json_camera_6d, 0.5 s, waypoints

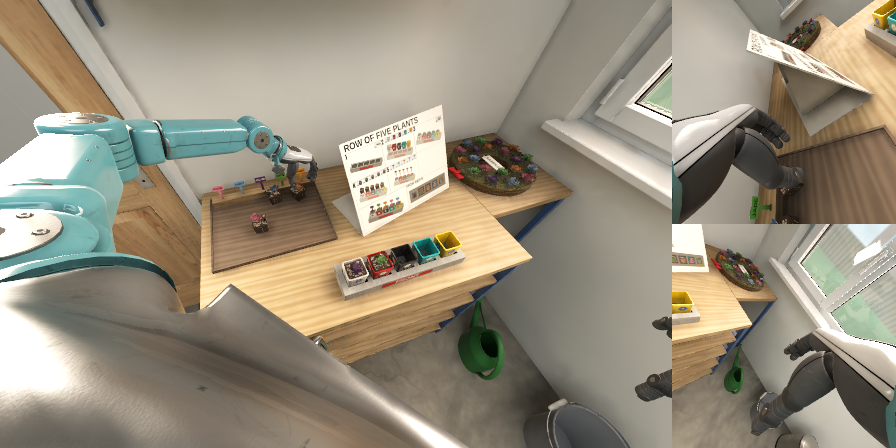R 429 177 321, 0 62 79, 77 -51 40, 96, tips 15 -12 123, 21 106 124, 4 106 125. L -101 -132 748, 0 62 78, -74 53 -42, 44, tips 15 -17 124, 21 -77 125, 4 -76 125. Base. Head 32 52. Camera 655, 0 -62 -78
{"right": {"position": [0.429, 0.177, 0.321], "rotation": [-0.642, -0.601, 0.476, 0.767, -0.505, 0.396], "gripper": 0.096, "thumb": [0.015, -0.012, 0.123], "index": [0.021, 0.106, 0.124], "middle": [0.004, 0.106, 0.125]}, "left": {"position": [-0.101, -0.132, 0.748], "rotation": [0.674, 0.578, -0.459, -0.739, 0.530, -0.416], "gripper": 0.044, "thumb": [0.015, -0.017, 0.124], "index": [0.021, -0.077, 0.125], "middle": [0.004, -0.076, 0.125]}, "base": [0.000, 0.000, 0.000], "head": [0.560, 0.902]}

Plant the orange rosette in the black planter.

{"right": {"position": [0.429, 0.177, 0.321], "rotation": [-0.647, -0.597, 0.475, 0.763, -0.508, 0.400], "gripper": 0.096, "thumb": [0.015, -0.012, 0.123], "index": [0.021, 0.106, 0.124], "middle": [0.004, 0.106, 0.125]}, "left": {"position": [-0.133, -0.164, 0.820], "rotation": [0.800, 0.473, -0.369, -0.600, 0.629, -0.495], "gripper": 0.044, "thumb": [0.015, -0.018, 0.124], "index": [0.021, -0.077, 0.125], "middle": [0.004, -0.077, 0.125]}, "base": [0.000, 0.000, 0.000], "head": [0.546, 0.901]}
